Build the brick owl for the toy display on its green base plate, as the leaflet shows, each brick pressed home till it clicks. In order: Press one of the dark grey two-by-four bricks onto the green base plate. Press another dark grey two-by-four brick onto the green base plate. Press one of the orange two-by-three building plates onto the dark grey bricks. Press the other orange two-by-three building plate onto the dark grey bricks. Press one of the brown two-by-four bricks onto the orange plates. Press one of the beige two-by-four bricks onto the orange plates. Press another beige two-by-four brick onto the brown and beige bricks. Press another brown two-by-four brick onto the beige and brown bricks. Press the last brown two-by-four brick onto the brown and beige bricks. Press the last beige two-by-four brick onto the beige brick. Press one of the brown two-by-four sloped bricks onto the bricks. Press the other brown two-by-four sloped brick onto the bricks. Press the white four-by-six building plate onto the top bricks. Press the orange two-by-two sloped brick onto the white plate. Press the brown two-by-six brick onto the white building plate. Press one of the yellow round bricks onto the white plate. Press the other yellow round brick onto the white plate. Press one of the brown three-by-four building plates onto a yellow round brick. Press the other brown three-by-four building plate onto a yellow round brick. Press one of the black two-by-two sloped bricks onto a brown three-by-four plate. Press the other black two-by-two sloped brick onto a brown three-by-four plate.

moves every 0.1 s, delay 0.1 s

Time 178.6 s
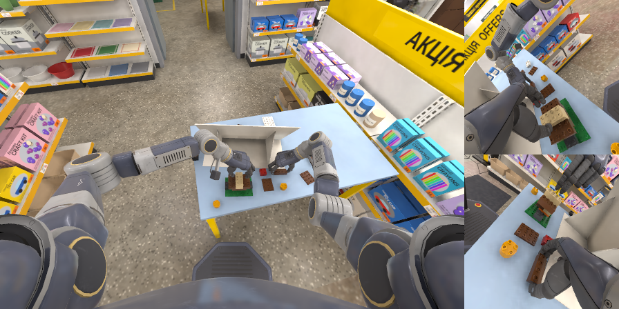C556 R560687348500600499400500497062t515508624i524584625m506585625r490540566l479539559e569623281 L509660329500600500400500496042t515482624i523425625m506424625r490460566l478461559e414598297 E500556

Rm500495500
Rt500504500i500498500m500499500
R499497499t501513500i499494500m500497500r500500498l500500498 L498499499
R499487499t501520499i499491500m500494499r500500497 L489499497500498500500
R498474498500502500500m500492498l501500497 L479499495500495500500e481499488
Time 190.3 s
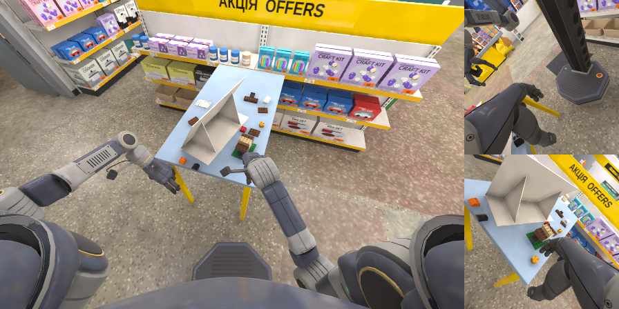C556 R515653330499600500496500600075t515502624i524592625m506592625r490540566l479539560e554635244 L431667321500600500411500547078t515500624i523406625m506407626r490460566l478461559e384591270 E500556

B497546457
B497548456
B497550454
B496551451
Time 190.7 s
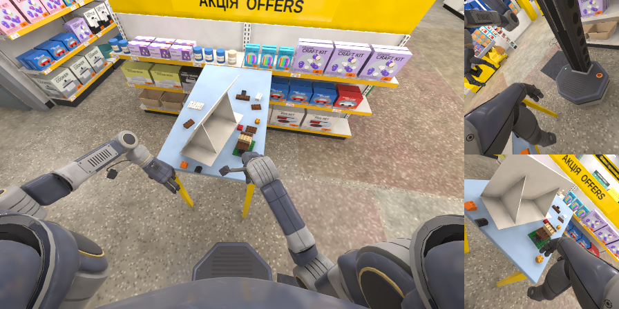C556 R516653330499600500496500600075t515502624i524592625m506592625r490540566l479539560e553635242 L432668321500600500411500547078t515500624i523406625m506407626r490460566l478461559e384591271 E500556

B496553450
B496555448
B497557447
B497559445
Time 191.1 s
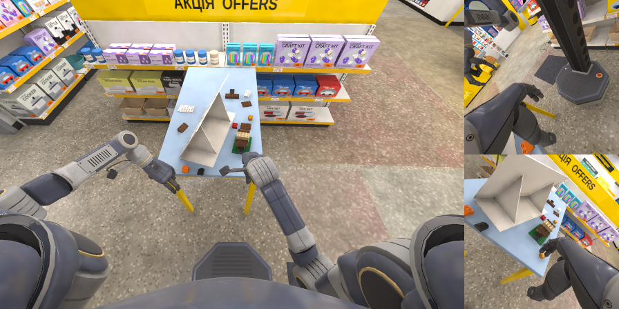C556 R516653330499600500496500600075t515502624i524592625m506592625r490540566l479539560e553635242 L432668321500600500411500547078t515500624i523406625m506407626r490460566l478461559e384591272 E500556

B497560444
B496561443
B496562442
B496563440
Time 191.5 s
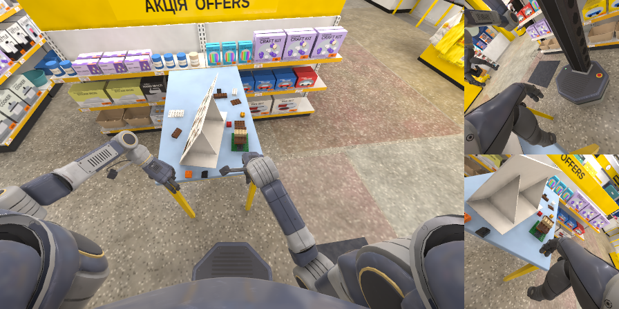C556 R516653330499600500496500600075t515502624i524592625m506592625r490540566l479539560e553635242 L432668321500600500411500547078t515500624i523406625m506407626r490460566l478461559e384591272 E500556

B497564440
B497565439
B497566439
B496566438
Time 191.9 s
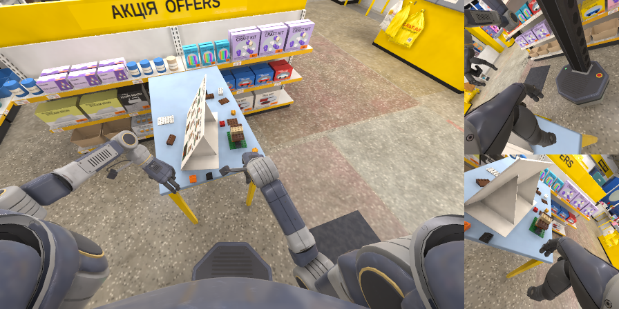C556 R516653330499600500496500600075t515502624i524592625m506592625r490540566l479539560e553635242 L432668321500600500411500547078t515500624i523406625m506407626r490460566l478461559e383591272 E500556

B496566438
B496567438
B496567438
B497566437
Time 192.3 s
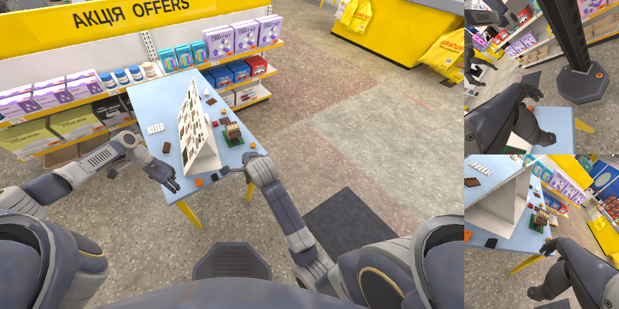C556 R516653330499600500496500600075t515502624i524592625m506592625r490540566l479539560e552635242 L432668321500600500411500547078t515500624i523406625m506407626r490460566l478461559e383591272 E500556

B497566437
B496566438
B496566439
B497565440
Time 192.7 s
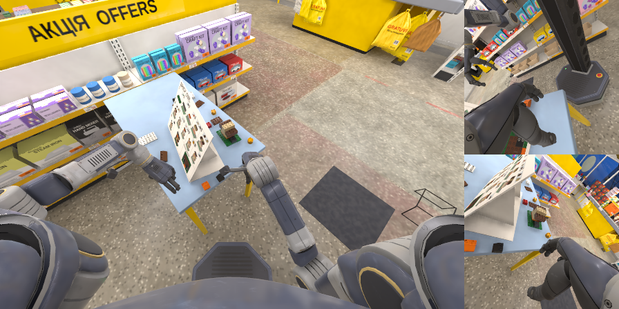C556 R516654330499600500496500600075t515502624i524592625m506592625r490540566l479539560e553635242 L432668321500600500411500547078t515500624i523406625m506407626r490460566l478461559e384591272 E500556

B497564440
B496563441
B496562442
B496561443
